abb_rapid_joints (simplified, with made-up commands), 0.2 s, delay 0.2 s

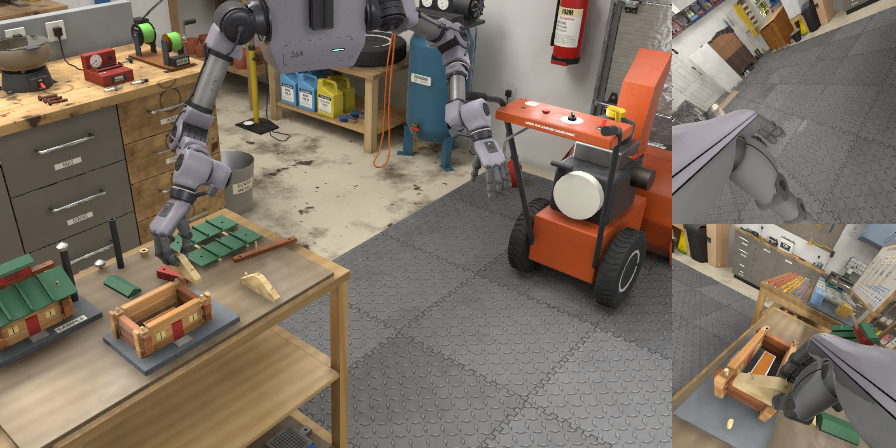R joints -1 28 102 -2 -76 75, 468 -492 897, 18 10 -98, 45 -90 -1, 12, tips 14 33 124, 22 60 125, 5 60 125, -12 42 57, -27 39 53. L joints -49 58 117 7 -29 52, 303 443 849, 0 0 -100, -100 0 0, 96, tips 15 12 123, 26 -105 124, 5 -106 125, -16 -106 122, -40 -102 103. Torso joints 513. Base. Camera 1870 -610 1755, -82 30 -49, 35 94 -1
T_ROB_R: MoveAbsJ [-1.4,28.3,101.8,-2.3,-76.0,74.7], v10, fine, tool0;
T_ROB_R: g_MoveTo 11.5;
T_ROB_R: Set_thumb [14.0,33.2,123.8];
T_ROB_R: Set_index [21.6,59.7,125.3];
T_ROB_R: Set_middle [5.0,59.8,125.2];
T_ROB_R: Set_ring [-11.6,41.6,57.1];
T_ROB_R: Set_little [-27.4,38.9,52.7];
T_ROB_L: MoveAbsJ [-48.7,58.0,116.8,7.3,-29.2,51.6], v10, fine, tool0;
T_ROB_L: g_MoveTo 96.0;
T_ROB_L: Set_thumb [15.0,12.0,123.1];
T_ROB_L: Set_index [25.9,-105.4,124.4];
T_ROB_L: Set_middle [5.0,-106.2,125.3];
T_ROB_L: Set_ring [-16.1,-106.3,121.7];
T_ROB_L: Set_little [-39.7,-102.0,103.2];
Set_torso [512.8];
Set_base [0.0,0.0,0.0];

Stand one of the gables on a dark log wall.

T_ROB_R: MoveAbsJ [13.1,31.5,80.8,3.2,-67.5,67.2], v500, fine, tool0;
T_ROB_R: g_MoveTo 0.1;
T_ROB_R: Set_thumb [19.5,70.7,104.9];
T_ROB_R: Set_index [19.6,38.7,116.2];
T_ROB_R: Set_middle [5.0,40.6,115.1];
T_ROB_R: Set_ring [-11.6,42.2,55.7];
T_ROB_R: Set_little [-27.3,39.5,51.3];
T_ROB_L: MoveAbsJ [-48.7,58.0,116.8,7.3,-29.3,51.6], v10, fine, tool0;
